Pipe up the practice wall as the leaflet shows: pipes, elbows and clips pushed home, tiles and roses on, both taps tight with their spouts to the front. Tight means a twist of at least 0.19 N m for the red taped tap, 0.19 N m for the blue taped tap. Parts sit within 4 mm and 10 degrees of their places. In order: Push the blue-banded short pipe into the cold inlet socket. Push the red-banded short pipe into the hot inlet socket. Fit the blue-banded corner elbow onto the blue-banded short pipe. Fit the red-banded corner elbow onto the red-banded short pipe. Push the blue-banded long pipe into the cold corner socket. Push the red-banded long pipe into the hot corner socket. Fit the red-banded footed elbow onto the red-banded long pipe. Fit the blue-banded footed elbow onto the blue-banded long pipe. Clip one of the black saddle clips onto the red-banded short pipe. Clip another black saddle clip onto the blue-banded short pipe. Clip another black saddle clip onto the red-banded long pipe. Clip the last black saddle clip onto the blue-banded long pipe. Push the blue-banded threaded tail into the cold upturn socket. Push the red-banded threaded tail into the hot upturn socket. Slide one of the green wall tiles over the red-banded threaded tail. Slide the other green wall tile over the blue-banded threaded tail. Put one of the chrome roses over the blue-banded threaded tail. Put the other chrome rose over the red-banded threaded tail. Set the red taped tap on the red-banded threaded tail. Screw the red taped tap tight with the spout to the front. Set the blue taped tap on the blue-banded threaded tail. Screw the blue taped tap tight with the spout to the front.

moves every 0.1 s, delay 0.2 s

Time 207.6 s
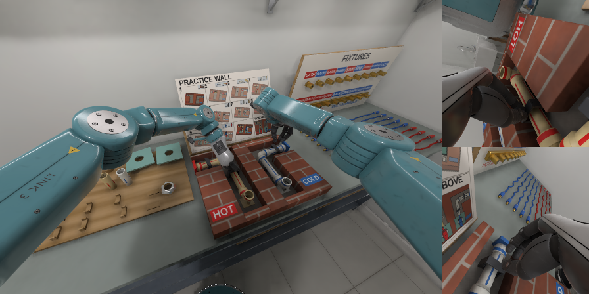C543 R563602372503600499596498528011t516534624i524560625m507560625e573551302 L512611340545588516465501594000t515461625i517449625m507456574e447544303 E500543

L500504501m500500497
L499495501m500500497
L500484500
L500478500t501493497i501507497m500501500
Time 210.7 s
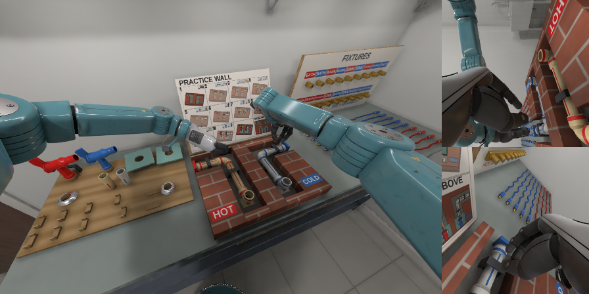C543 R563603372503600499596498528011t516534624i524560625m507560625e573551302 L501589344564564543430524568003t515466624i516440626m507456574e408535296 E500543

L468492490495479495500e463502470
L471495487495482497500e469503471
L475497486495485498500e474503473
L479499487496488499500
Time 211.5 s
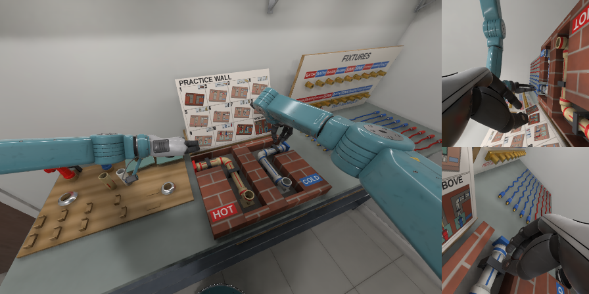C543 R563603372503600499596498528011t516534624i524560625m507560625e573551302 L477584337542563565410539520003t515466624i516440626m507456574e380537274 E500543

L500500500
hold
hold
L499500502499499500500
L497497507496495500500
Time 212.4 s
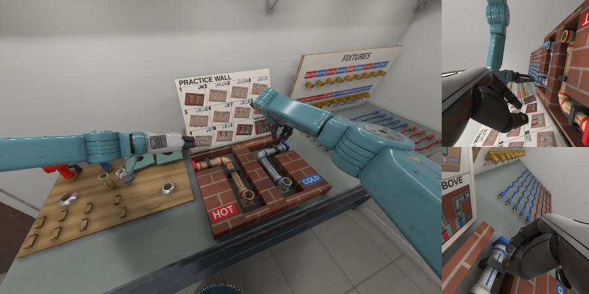C543 R563603372503600499596498528011t516534624i524560625m507560625e573551302 L473582340533570564408540504003t515466624i516440626m507456574e379535272 E500543

L470481519475464496500
L465480513475461495500
L463480504475459494500
L463480495476459494500e502474490
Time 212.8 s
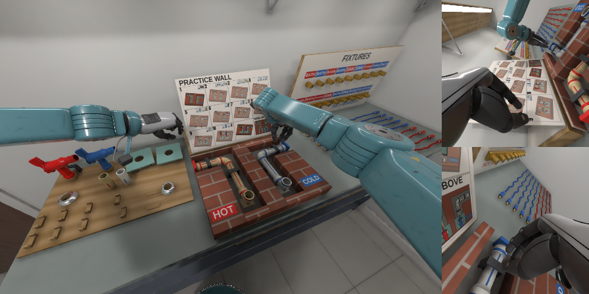C543 R563603372503600499596498528011t516534624i524560625m507560625e573551302 L460576348510588547422537449003t515466624i516440626m507456574e381525272 E500543

L466480488477461494500e504471489
L471481483480465496500e504474489
L476484480484470497500e503480490
L481487482488476498500e503483491
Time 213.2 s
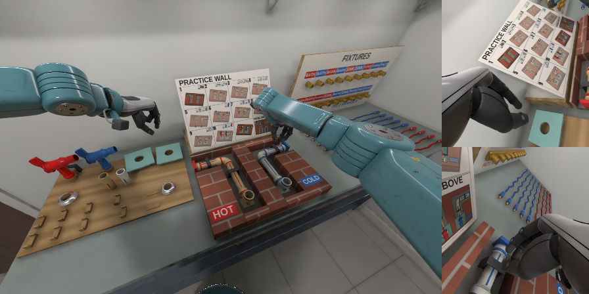C543 R563603372503600499596498528011t516534624i524560625m507560625e573551302 L445568344500599517469516406004t515466624i516440626m507456574e381514268 E500543

L487491486491484499500
L494495493495492500500
L498498498
hold
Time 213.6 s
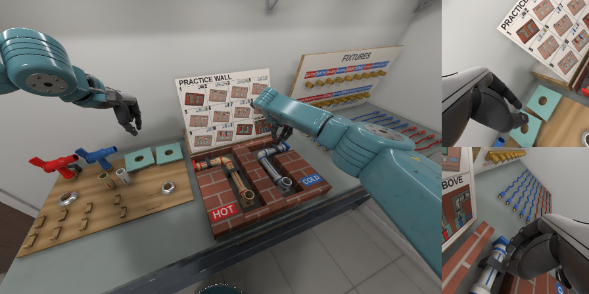C543 R563603372503600499596498528011t516534624i524560625m507560625e573551302 L438563337501600501499501400004t515466624i516440626m507456574e382507264 E500543

hold
L487505506502500495500t500501500i500499500e487518494
L472510512504500490500t500507500i500494500e475535485
L456516517505500485500t500508500i500493500e470548477
L448518520506500482500e474546473
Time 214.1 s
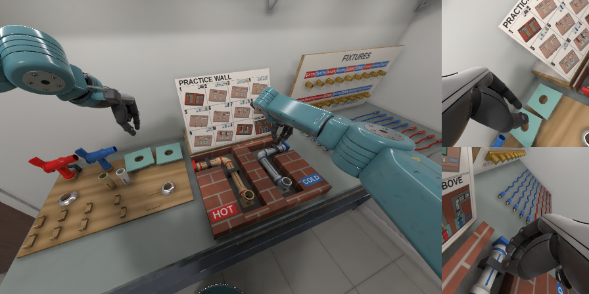C543 R563603372502600499596498528011t516534624i524560625m507560625e572551302 L436563337503600501500501400004t515466624i516440626m507456574e380510263 E500543

L445520521507500481500i499497500e481537474
L446520521507500481500e488526480
L447519521507500481500
L448519521507500482500
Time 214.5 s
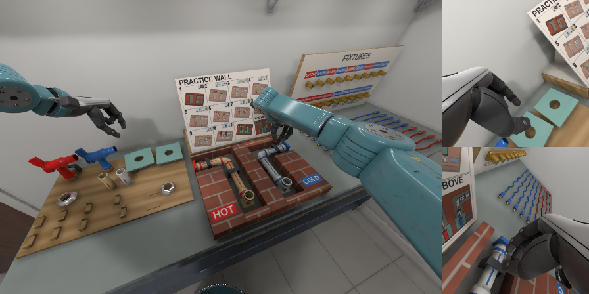C543 R563602372503600499596498528011t516534624i524560625m507560625e573551302 L417570346527596509501509400015t515474624i516433626m507456574e370527252 E500543

Re500500501 L448519521507500483500e501523508
L449519521507500483500e505525517
L458516517506500485500e507524522
L470511513505500489500
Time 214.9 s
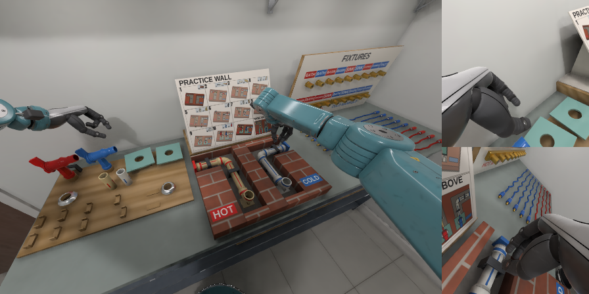C543 R563603372503600499596498528011t516534624i524560625m507560625e573551302 L395578355552584517504517402015t515474624i515432625m507456574e368536252 E500543

L483507507503499494500
hold
hold
L501500500500500500500
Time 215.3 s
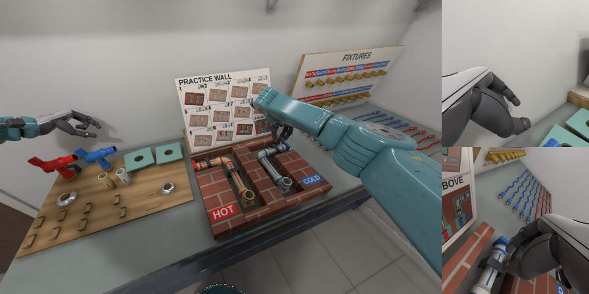C543 R563602372503600499596498528011t516534624i524560625m507560625e573550302 L382582361565573522508523403015t515474624i515432625m507456574e372544259 E500543

hold
B500501500
B498506500
B494516500
B489529500
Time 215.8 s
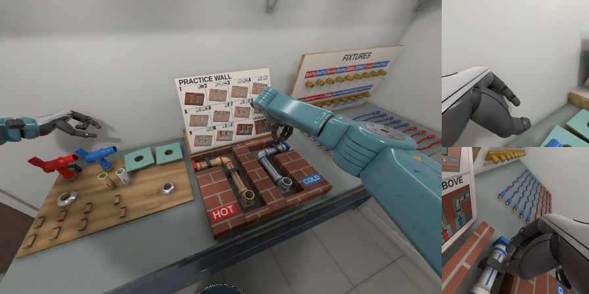C543 R563602372503600499596498528011t516534624i524560625m507560625e573550302 L382582361565572523508523403015t515474624i515432625m507456574e371544259 E500543

B484541501
B481550501
B480554500
B480554500
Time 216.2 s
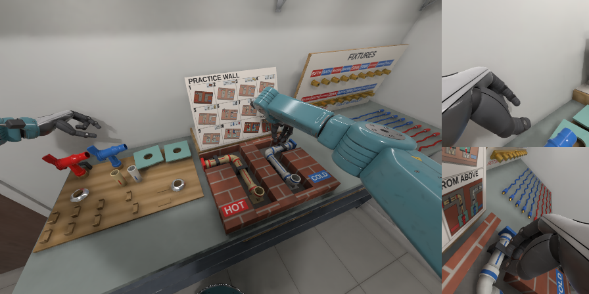C543 R563602372502600499596498528011t516534624i524560625m507560625e573550302 L382582361565572523508523403015t515474624i515432625m507456574e371544259 E500543

B481550501
B483544501
B487534500
B491522500
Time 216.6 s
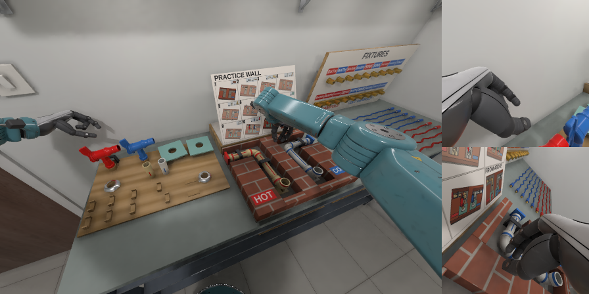C543 R563602372503600499596498528011t516534624i524560625m507560625e573550302 L382583361565572523508523403015t515474624i515432625m507456574e372544259 E500543

B496509500
hold
hold
hold
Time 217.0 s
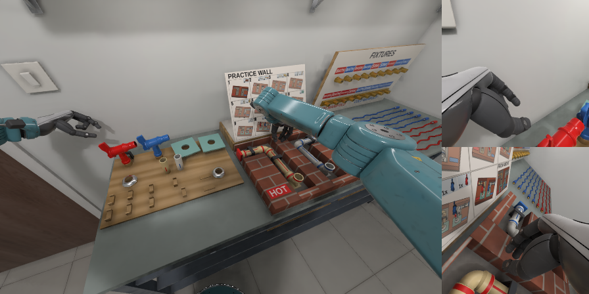C543 R563602372503600499596497528011t516534624i524560625m507560625e574551302 L382583361565572523508523403015t515474624i515432625m507456574e372544260 E500543

hold
hold
hold
L500515500
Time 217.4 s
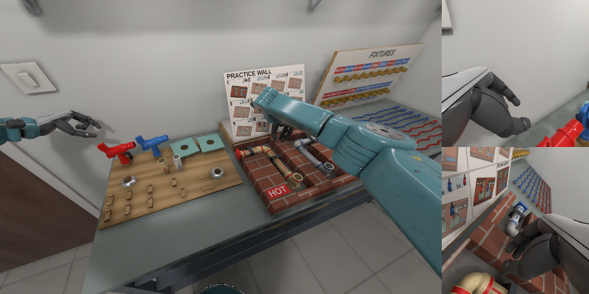C543 R563602372503600499596498528011t516534624i524560625m507560625e573550302 L382583361565572523508523403015t515474624i515432625m507456574e372544259 E500543

L499531500e504518504
L499545501e507528508
L498551501e510532512
L499544501e511529511
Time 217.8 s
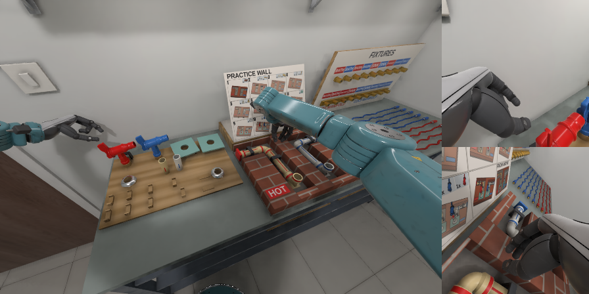C543 R563602372503600499596498528011t516534624i524560625m507560625e573551302 L382589361565572523508523403015t515474624i515432625m507456574e372547260 E500543

L499531500499500500500e510522508
L499516499
hold
hold
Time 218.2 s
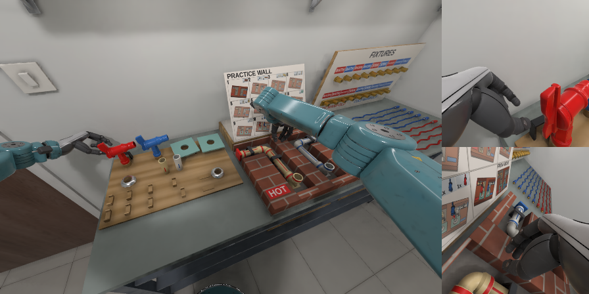C543 R563602372503600499596498528011t516534624i524560625m507560625e573550302 L381606361566572522508523403015t515474624i515432625m507456574e377559264 E500543

L501500500
hold
L500501499500499500500
L503503496500493501500
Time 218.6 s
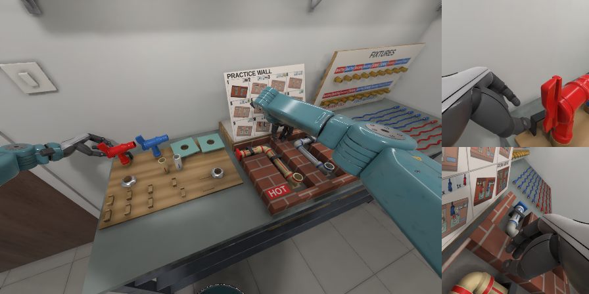C543 R563602372503600499596498528011t516534624i524560625m507560625e573550302 L381608361565572522508522403015t515474624i515432625m507456574e377560265 E500543

L507504493500487501500
L511507496501490500500e490501479
L513512502501496500500e501512494
L513515507e506515504
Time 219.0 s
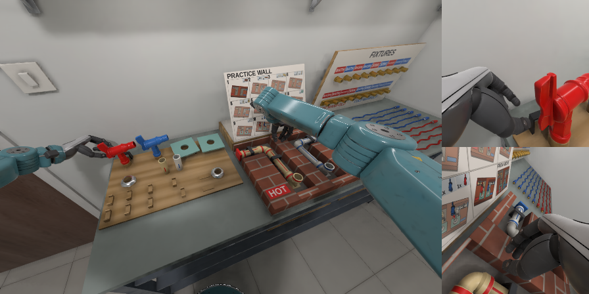C543 R563602372503600499596498528011t516534624i524560625m507560625e573550302 L383609360562573528517522404015t515474624i515432626m507456574e373558258 E500543

L511513506e506512505
L506508503e504509503
L502503501
hold
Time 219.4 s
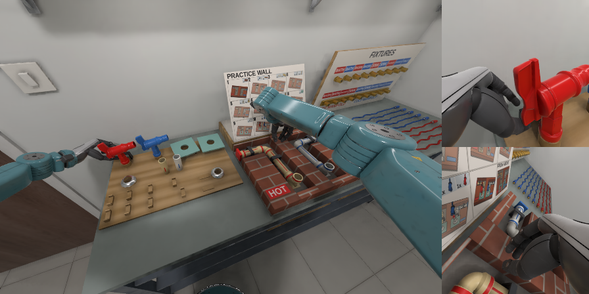C543 R563602372503600499596498528011t516534624i524560625m507560625e573550302 L388614361561573531521523405015t515474624i515432626m507456574e374563257 E500543

Lt500496500i500503500
Lt500494500i500506500
Lt500494500
Lt500495500i501506500
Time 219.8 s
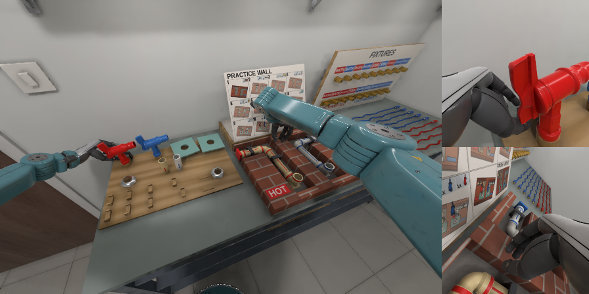C543 R563602372503600499596498528011t516534624i524560625m507560625e573550302 L388615362561573531521523405014t515473624i515433626m507456574e375564257 E500543

Lt500496500i501506500
Lt500499500i500502500
Lt500496498i500505498m500500499
Lt501493497i501506497m500500497
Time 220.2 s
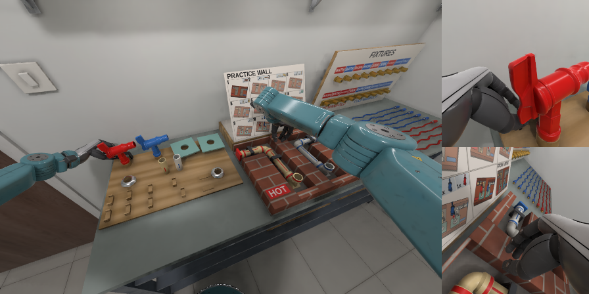C543 R563602372503600499596498528011t516534624i524560625m507560625e573550302 L388615362561573531521523405005t515468625i516439626m507456574e375564257 E500543

hold
Lt501492498i501507498m500500497
Lm500500497
Lm500500497
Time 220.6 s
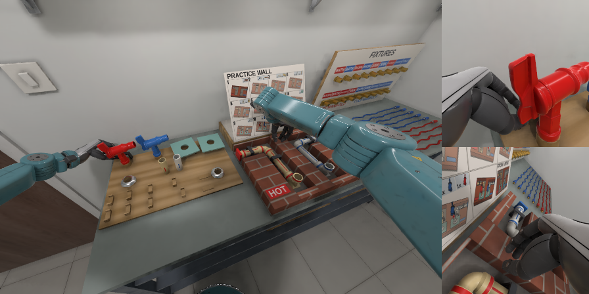C543 R563602372503600499596498528011t516534624i524560625m507560625e573550302 L388615362561573531521523405004t515467624i516440625m507456572e375564257 E500543

hold
Lm500500497
hold
L501500500
Lm500500498
hold
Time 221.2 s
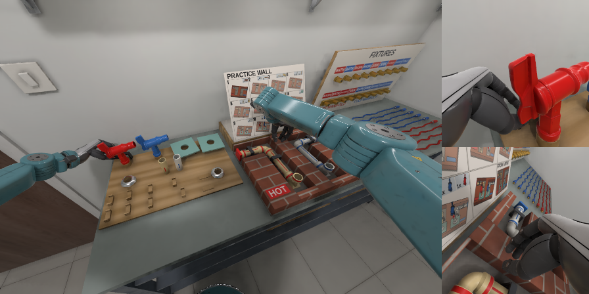C543 R563602372503600499596498528011t516534624i524560625m507560625e573550302 L388615362561573531521523405004t515467624i516440625m507456566e375564257 E500543

hold
L496491504
L492481507
L491474509
L493469509
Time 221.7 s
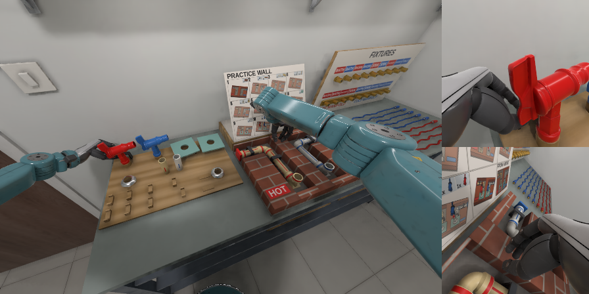C543 R563602372503600499596498528011t516534624i524560625m507560625e573550302 L388614362561573531521523405004t515467624i516440625m507456565e375564258 E500543

L502459505
L512451499
L523450495
L534455493
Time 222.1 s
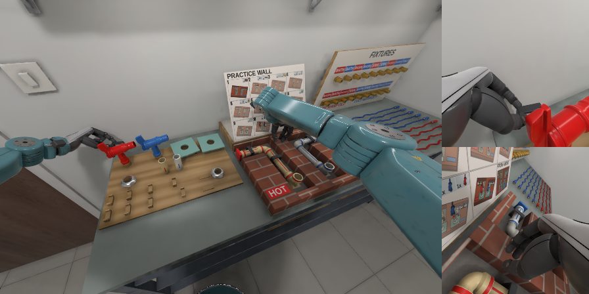C543 R563602372503600499596498528011t516534624i524560625m507560625e573550302 L386600365561573531520523405004t515467624i516440625m507456565e374558259 E500543

L545466491
L553477489
L559489487500501499500
L561498487
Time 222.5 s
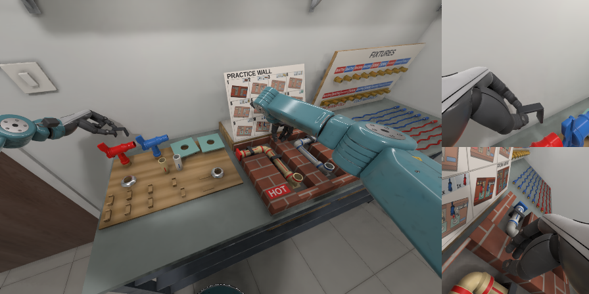C543 R563602372503600499596498528011t516534624i524560625m507560625e573550302 L400582363561573531521523405004t515467624i516440625m507456565e369548253 E500543

L561505488
L561508488500501500500
L561510488
L560512488500501499500
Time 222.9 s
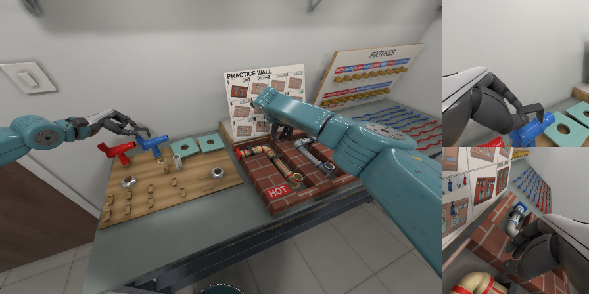C543 R563602372503600499596498528011t516534624i524560625m507560625e573550302 L425580357561573530520523405004t515467624i516440625m507456565e369546254 E500543

L560513488
L560512488
L560512488e524524529
L559513488e529524530
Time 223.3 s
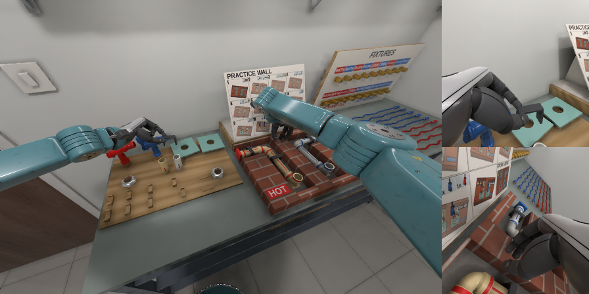C543 R563602372503600499596498528011t516534624i524560625m507560625e573550302 L451585352562573529518523404004t515467624i516440625m507456565e374554262 E500543

L560513488e534526530
L560513487501501500500e539526529
L560513487e543525527
L560512488e547524524
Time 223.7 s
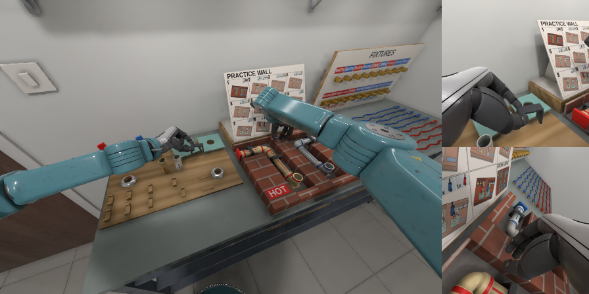C543 R563602372503600499596498528011t516534624i524560625m507560625e573550302 L477590347562573529518523404004t515467624i516440625m507456565e387565275 E500543

L559513488e550523521
L555512488e549520517
L545510490500501500500
L532506493
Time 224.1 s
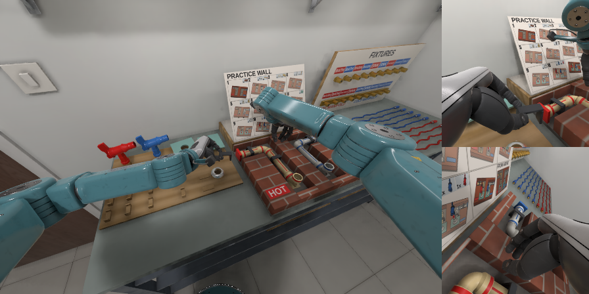C543 R563602372503600499596498528011t516534624i524560625m507560625e573550302 L502595341562572529518524404004t515467624i516440625m507456565e406575286 E500543

L516503496
hold
L500500500
hold
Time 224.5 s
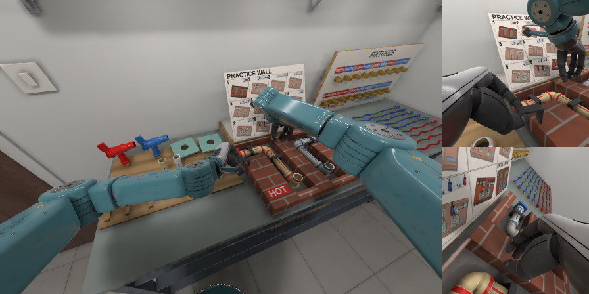C543 R563602372503600499596498528011t516534624i524560625m507560625e573550302 L517598338562573529517524404004t515467624i516440625m507456565e419580289 E500543

B500499500
B501495501
B502486503
B504476506
B505467508
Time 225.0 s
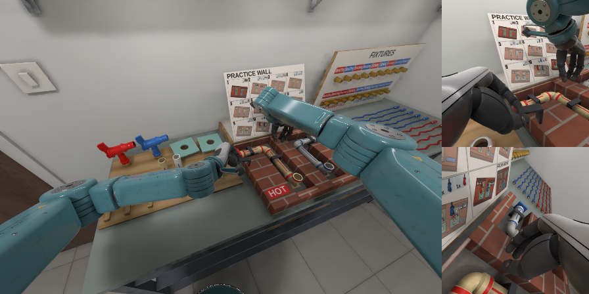C543 R563602372503600499596498528011t516534624i524560625m507560625e574550302 L517598338563572529517524404004t515467624i516440625m507456565e419580289 E500543

B506459510
B508452512
B509446514
B510442515
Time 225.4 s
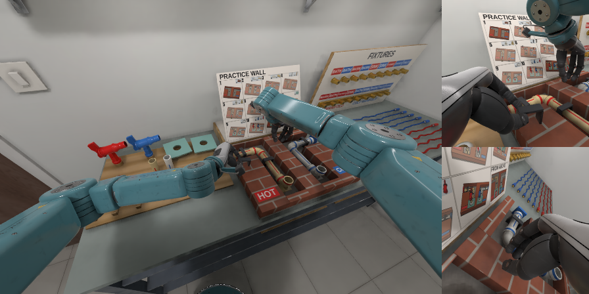C543 R563602372503600499596498528011t516534624i524560625m507560625e573550302 L517598338563572529517524404004t515467624i516440625m507456565e419580289 E500543

B510438516
B510435516
B510435516
B511436516
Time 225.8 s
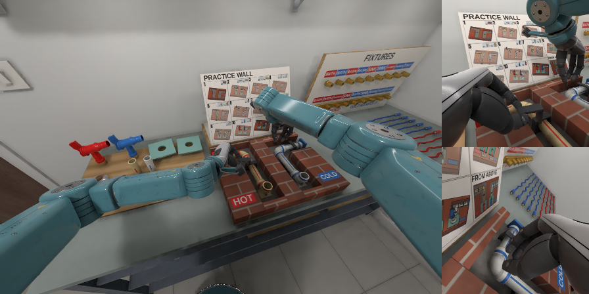C543 R563602372503600499596498528011t516534624i524560625m507560625e573550302 L517598338563572529517524404004t515467624i516440625m507456565e419580289 E500543

B511438516
B510441515
B508446513
B507452512
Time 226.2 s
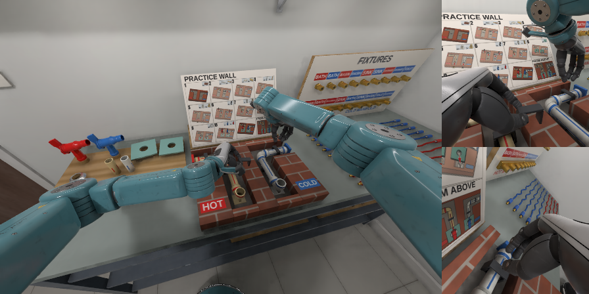C543 R563602372503600499596498528011t516534624i524560625m507560625e573550302 L517598338563572529517524404004t515467624i516440625m507456565e419580289 E500543

B507459511
B506467509
B504475506
B502485503
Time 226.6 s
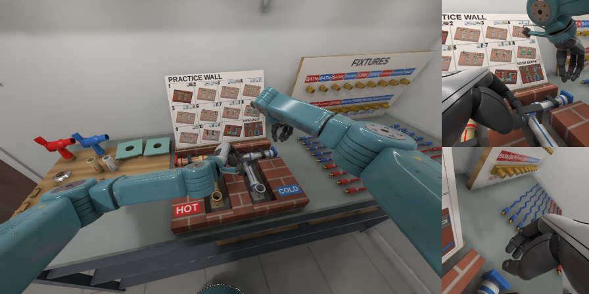C543 R563602372503600499596498528011t516534624i524560625m507560625e573550302 L517598338562573529517524404004t515467624i516440625m507456565e419580289 E500543

hold
hold
hold
hold
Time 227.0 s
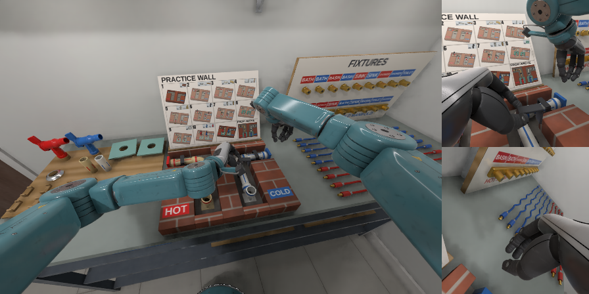C543 R563602372502600499596498528011t516534624i524560625m507560625e573550302 L516598338562573529517524404004t515467624i516440625m507456565e419580289 E500543

hold
hold
hold
L499511499496499494500
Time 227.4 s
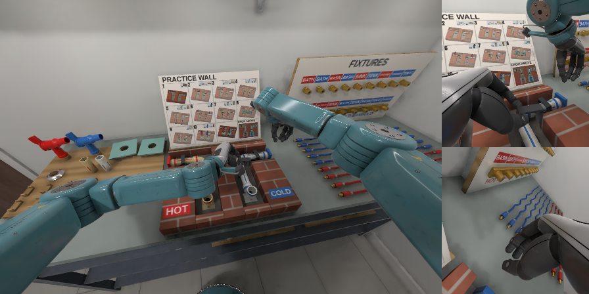C543 R563602372503600499596498528011t516534624i524560625m507560625e573550302 L517598338563572529517524404004t515467624i516440625m507456565e419580289 E500543

L499521499493498489500
L499517499495499492500
hold
L500501500
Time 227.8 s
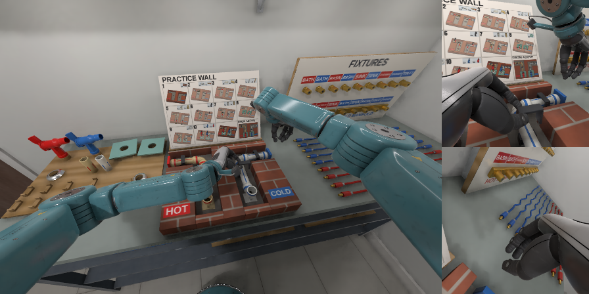C543 R563602372503600499596498528011t516534624i524560625m507560625e573550302 L517603338569568526520516403004t515467624i516440625m507456565e418583286 E500543

hold
L499501500t502492498i501508498
L499507500501499499500t502488497i502511496m500500499
L500513500i502512496
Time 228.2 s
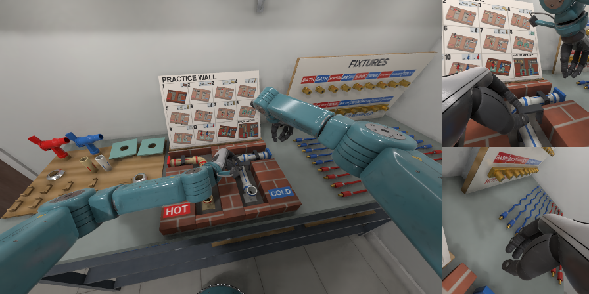C543 R563602372503600499596498528011t516534624i524560625m507560625e573550302 L517604338569567525520515403004t515467624i516440625m507456565e418584285 E500543

L500516500m500499498e501506496
L500514500e501504497
L500513500e501505496
L500512500t501491497i501509497e501505496
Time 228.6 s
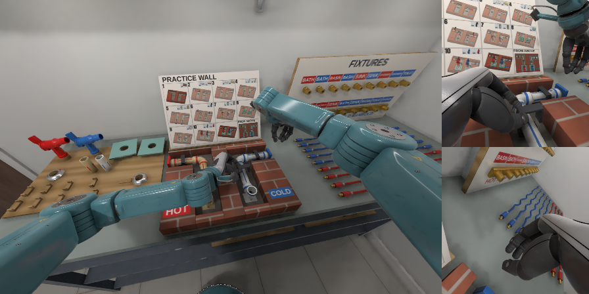C543 R563602372503600499596498528011t516534624i524560625m507560625e573550302 L517609338570567526521516404004t516467624i516441625m507455563e418587283 E500543

L500508500t500497499i500503499e501503498
L500504500t500501500i500499500e501501499
Lt500501500i500499500e501500499
L501499501500499501500t500502500i500498500
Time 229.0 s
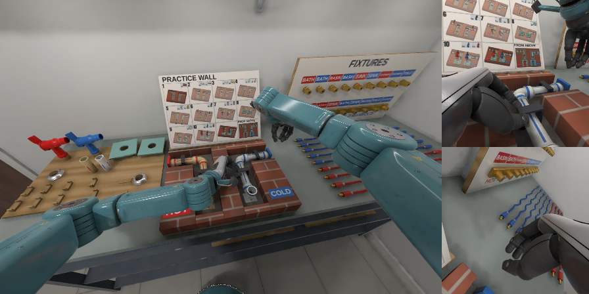C543 R563602372503600499596498528011t516534624i524560625m507560625e573550302 L517613338570567526521516404005t516468624i516440625m507455563e418588282 E500543

L506495502496498510500t500502500i500498500
L512490503492498519500t501504500i500496500
L515488502491499522500t500503500m500500502e534473529
L513490501491499520500t499496500i500503500m499502512e533474524
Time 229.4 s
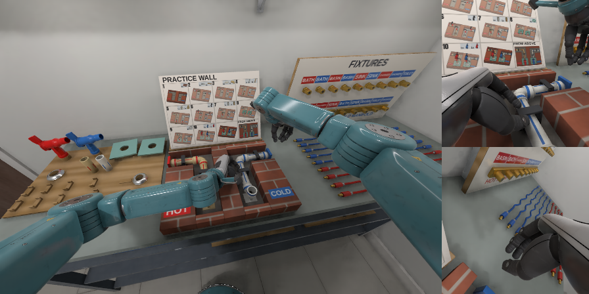C543 R563602372503600499596498528011t516534624i524560625m507560625e573550302 L518613338563574525521514403009t516470624i516438625m507455563e421587284 E500543

L507495501494499512500t499494500
Li500505500
L500500500500500501500t500495500i500505500
Lt500496500i500505500
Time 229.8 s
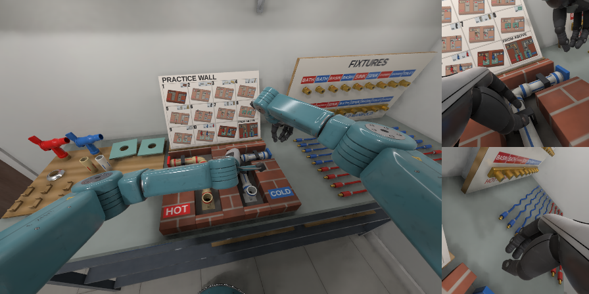C543 R563602372503600499596498528011t516534624i524560625m507560625e573550302 L521610339544588517520509402005t515467624i516439625m506457573e433578293 E500543

Lt500495500i501505500
L500501500t500495500i501505500
L499505500t500495500i501505500
L499509500
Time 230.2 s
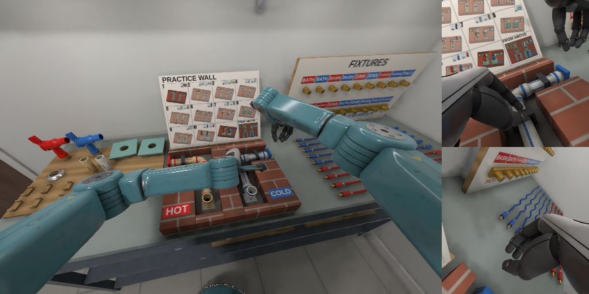C543 R563602372503600499596498528011t516534624i524560625m507560625e573550302 L521610339543588518520510402000t515462625i516445626m506457575e433578293 E500543

L500507500t500495498i500506498m500500499
Lt500490496i501510496m500500497
Lt501486495i502514495
Lm500500497
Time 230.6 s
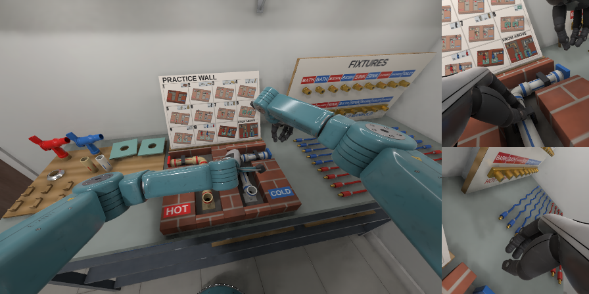C543 R563602372503600499596498528011t516534624i524560625m507560625e573550302 L522611339544588518520510403000t515459624i516448626m506457574e433579293 E500543

L500504500m500500497
L499494500m500500497
L499484501t501488496
L500477501t501492497i501507497m501500500
